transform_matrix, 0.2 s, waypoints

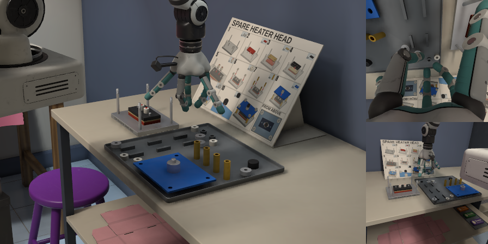R 576 22 101, 0 0 -100, 95 32 0, 28, tips 0 -22 147, 111 -36 131, 13 18 147, -13 17 146, -111 -36 131. Base. Camera -484 -1125 645, 63 69 -36, 74 -67 1
matrix: -0.322 0.947 0.000 0.576 0.947 0.322 0.001 0.022 0.001 0.001 -1.000 0.101; gripper: 0.028; thumb: 0.000 -0.022 0.147; index: 0.111 -0.036 0.131; middle: 0.013 0.018 0.147; ring: -0.013 0.017 0.146; little: -0.111 -0.036 0.131
base: 0.000 0.000 0.000

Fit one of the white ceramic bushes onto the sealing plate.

matrix: -0.453 0.891 -0.001 0.582 0.891 0.453 0.002 -0.025 0.002 0.000 -1.000 0.081; thumb: 0.000 -0.022 0.146; index: 0.112 -0.037 0.130; middle: 0.013 0.018 0.146; ring: -0.013 0.018 0.146; little: -0.112 -0.037 0.129
